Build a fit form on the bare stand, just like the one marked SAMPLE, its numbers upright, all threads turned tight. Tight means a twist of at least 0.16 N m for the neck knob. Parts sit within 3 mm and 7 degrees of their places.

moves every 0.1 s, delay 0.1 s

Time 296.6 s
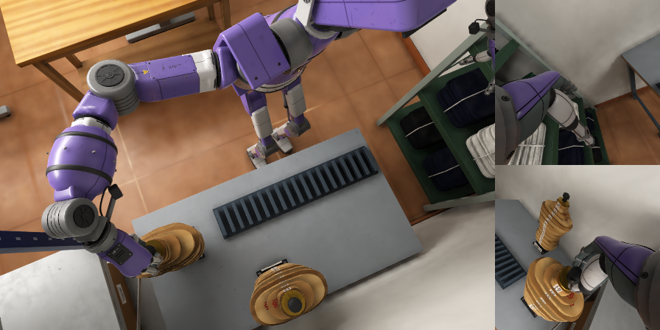C576 R446689241500600500578500437029t515524624i524567625m506568626r490540566e431656325 L677715373500600500443500582096t515512623i521394624m504394625r487393622e636661463

R500502501501479500500t501510498i499495499m500495498r500500499
R499501501501509501500t502527491i498488496m500489494r500500497
R499501500501537502500t503538484i498483494m499483492
R499500500500554501500t503535486i498485495m499484493r500500497
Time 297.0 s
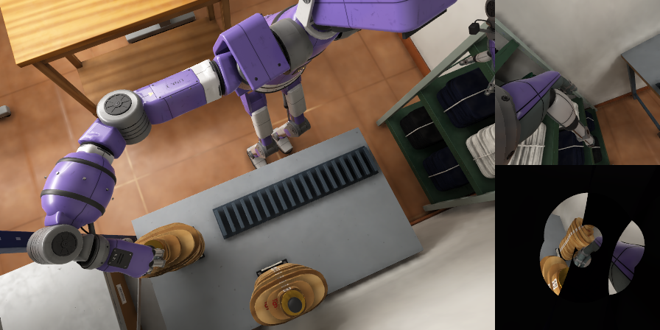C576 R446689241501600500594499465024t516526624i523565625m506565625r490540565e435659315 L677715373500600500443500582096t515512623i521394624m504394625r487393622e636661463

R499500500500558500500t502534486i498484495m499483493r500500497
R499500500500558500500t502531487i498485495m500484493
R499500500500553500500t501526490i498487496m500487495r500500497
R499500500499552501500t501519494i498491498m500490497
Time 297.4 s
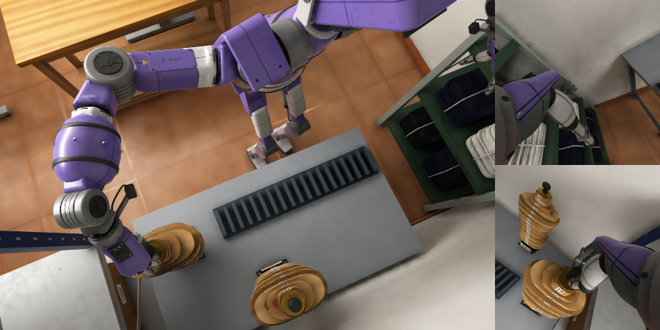C576 R446689241500600501542501409023t516527624i524564625m506565625r490540561e430648334 L677715373500600500443500582096t515512623i521394624m504394625r487393622e636661463

R499500501499549501500t501515496i499493499m500492498r500501497
R499500501500550501500t501513497i499494499m500493498r500501497
R499501501500551500500t500510498i499495499m500494498
R499501501501553501500t500507498i499496498m500495498r500501498e523476473
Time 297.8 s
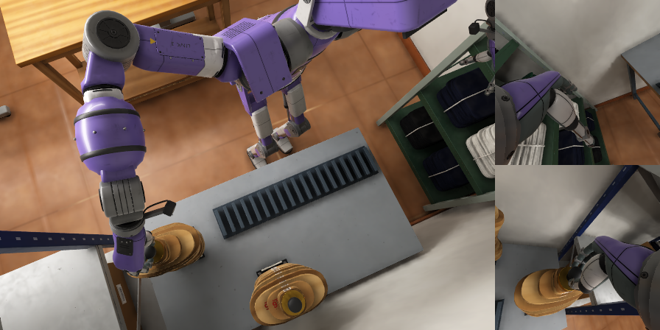C576 R446689241501600500473500404024t516527624i524565625m506566626r490541558e438628337 L677715373500600500443500582096t515512623i521394624m504394625r487393622e636661463

R499500501501556501500m500494498
R498500501500558501500t500509498i499494498m500492497r500501499
R498500501500558501500t501517496i498490498m499489496r500501501
R499500502501558501500t502528490i498486496m499486494
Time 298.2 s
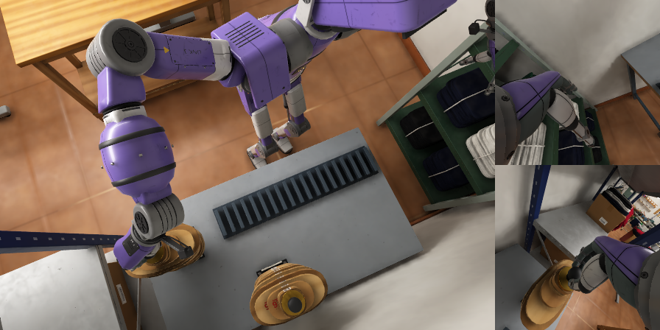C576 R445689241501600500413501450025t516526624i524565625m507566625r490542556e449620324 L677715373500600500443500582096t515512623i521394624m504394625r487393622e636661463

R500500502501539501500t502532488i498485495m499485493
R500500502501517500500t501529489m499486494
R499500502500504500500t501526491i498487496m499487495r500500499
Rt500523493i498489497m500489496
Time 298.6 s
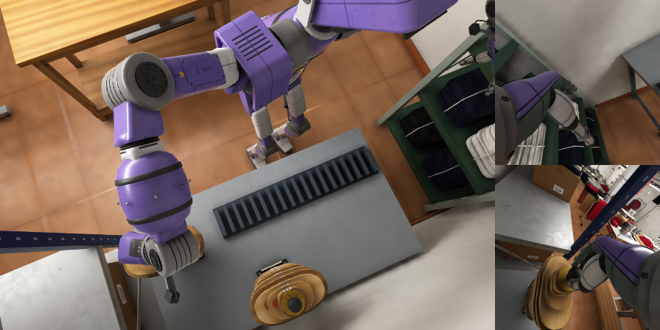C576 R445689241500600500400500505023t517527624i524564625m506565625r490543557e456620311 L677715373500600500443500582096t515512623i521394624m504394625r487393622e636661463

Rt500519494i498491497m500491497
Rt500515496i498493498m500493498
R499501502500500500500t500506499i499497499m500497499
Rt500501500i501500500m499500500
R500501501501483500500t500499500i500501500m500501500
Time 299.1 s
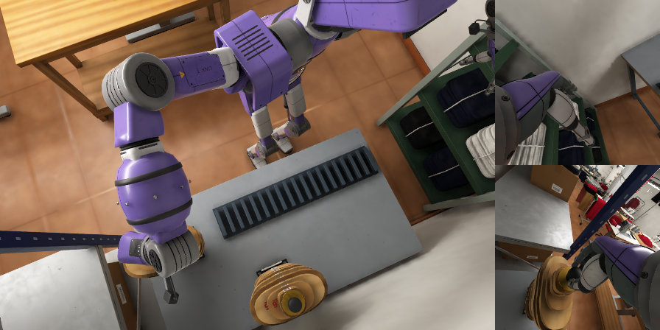C576 R445689241500600500400500506025t517525624i524565625m506565625r490543556e456620311 L677715373500600500443500582096t515512623i521394624m504394625r487393622e636661463

R500501500501460500500i500502500m500502500
R499501500500446500500t499499500i500502500m500503500e473502543
R500500500500443500500t499496500i500504500m500505500r500500501
R500500500500443500500t498493499i500508500m500508500r500498505
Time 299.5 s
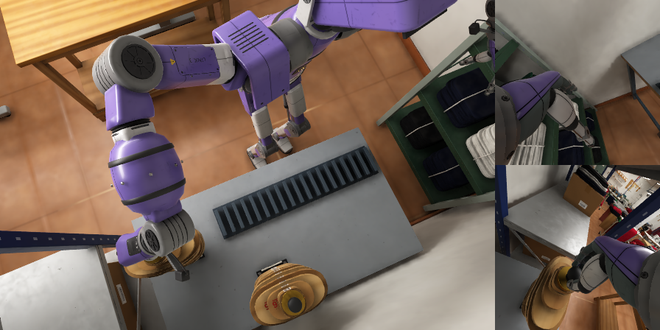C576 R445690241500600500408500462029t518523625i524567625m506567625r490543556e450620321 L677715373500600500443500582096t515512623i521394624m504394625r487393622e636661463

R501500499500443500500t498495500i499506500r500497506
R500500500500447500500t499498500r500498507
R500500500500450500500r500499505
R500500499500452500500t499501500
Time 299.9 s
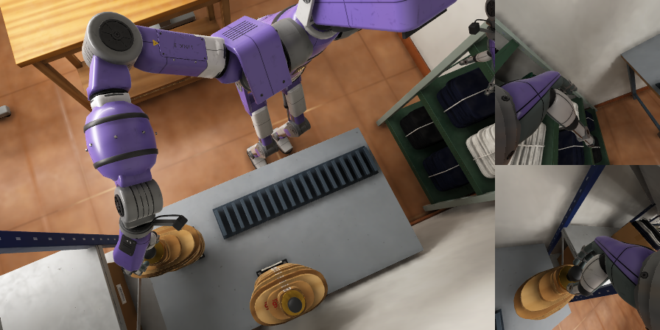C576 R446690241500600501463500407042t516518624i524574625m506575625r490540562e438629336 L677715373500600500443500582096t515512623i521394624m504394625r487393622e636661463

R500500499500452500500r500500502
R500500500500450500500t499503500i500498500m500498500
R500500500500448500500t500508500i500493500m500492500
R501500500500444500500t500512500i500489500m500488500
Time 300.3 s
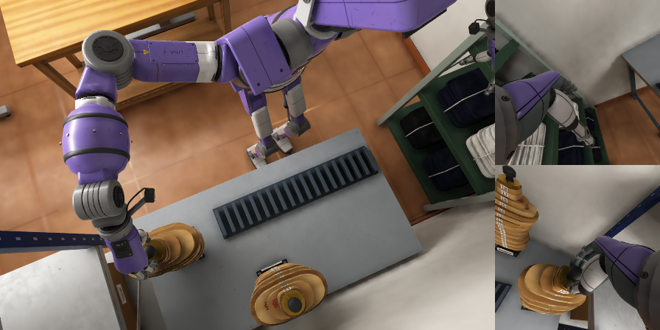C576 R445690241500600500530500404040t515519624i524574625m506574625r490540566e430646337 L677715373500600500443500582096t515512623i521394624m504394625r487393622e636661463

R501500500500442501500t500509500m500492500
R501500500500443501500t501510497i499496499m500496498r500500499
R501501501500461500500t502526490i498490496m500490494r500500497
R500501501501483500500t504540481i498483493m500483491
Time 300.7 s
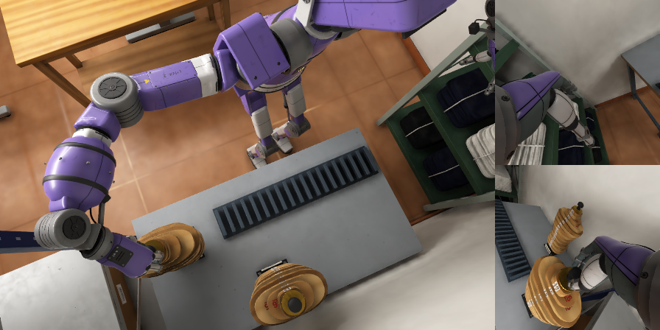C576 R446689241500600500584500446026t515525625i524566626m506566626r490540566e433658319 L677715373500600500443500582096t515512623i521394624m504394625r487393622e636661463

R500500501501507501500t503541481r500500497
R501500500501525501500t503541481i498482493m499482492r500500497
R501500500500534501500i497482494
R501500500500536501500r500500497
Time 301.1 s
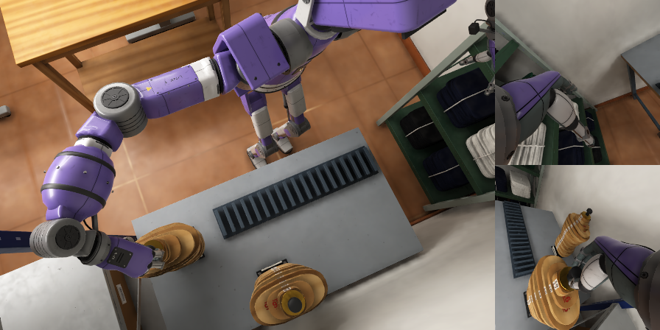C576 R446690241500600500589500454023t516528624i525564624m507566624r490540562e433658319 L677715373500600500443500582096t515512623i521394624m504394625r487393622e636661463

R500500500500536500500
R500500499500535500500m500481492r500501497
R500500499500536500500
R500500499500535500500
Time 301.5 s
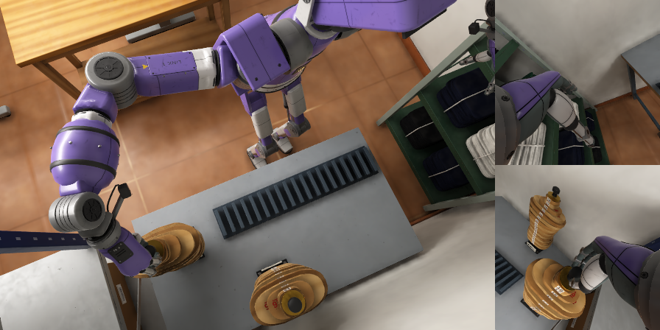C576 R446690241500600500555500416023t515528624i525564625m506566624r490540558e430651332 L677715373500600500443500582096t515512623i521394624m504394625r487393622e636661463

R499500500499530500500t506541480r500501499
R499500500499525500500
R498500499500522500500
R498500499501521500500t511541481i496484494m498479491r500501499
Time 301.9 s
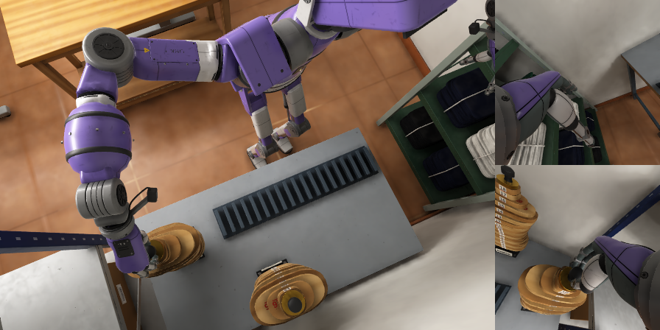C576 R446690241500600499516499401022t510528624i525563625m507567625r490542557e432641338 L677715373500600500443500582096t515512623i521394624m504394625r487393622e636661463

R497500499500521500500t513541480m498479490
R497500500500521500500
R497500500501521500500t515541480
R496500500501522500500
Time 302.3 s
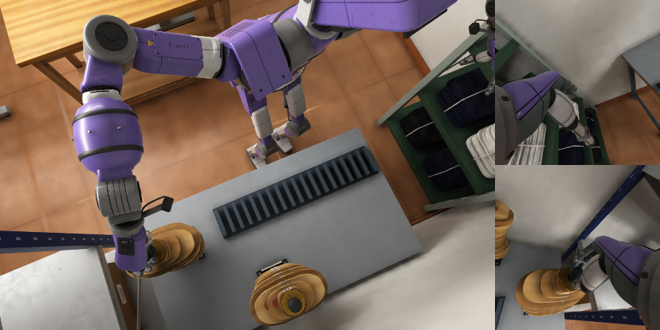C576 R446690241500600499487499401022t508528623i525563624m507567625r490543556e435633339 L677715373500600500443500582096t515512623i521394624m504394625r487393622e636661463

R496500500501522500500t517541480m498478490
R496500501500522501500
R495500501501523501500
R495500501501523500500t521541480m497477490
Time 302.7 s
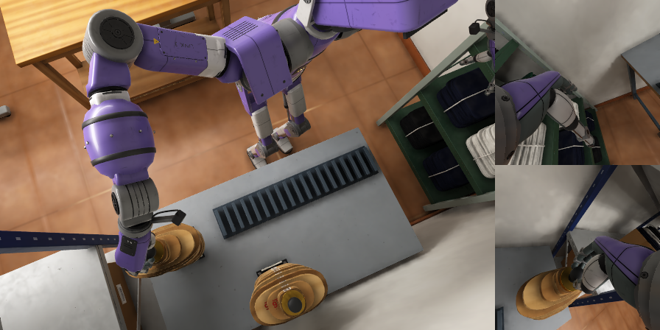C576 R447690240500600499460499408021t506529623i525561624m509568625r490543556e440626336 L677715373500600500443500582096t515512623i521394624m504394625r487393622e636661463

R494500502501523500500t524541479m496476489
R494500503501522501500
R494499503501517501500t527539481i496489495
Rt527537482m500477490
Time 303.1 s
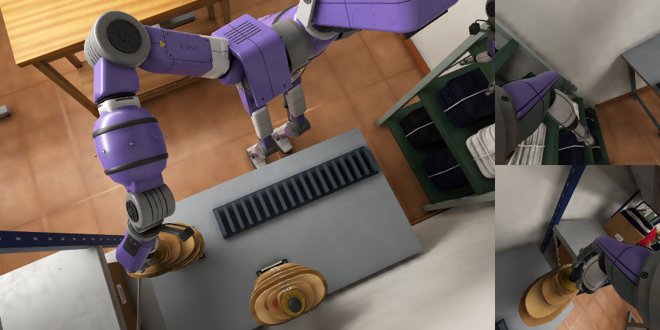C576 R447690240500600499437499422018t502531622i525559624m505568625r490543556e444622331 L677715373500600500443500582096t515512623i521394624m504394625r487393622e636661463

hold
hold
R493499503502502500500t516521494i498494498m499487495
R493499503502501500500t501502500i500499500m499498500
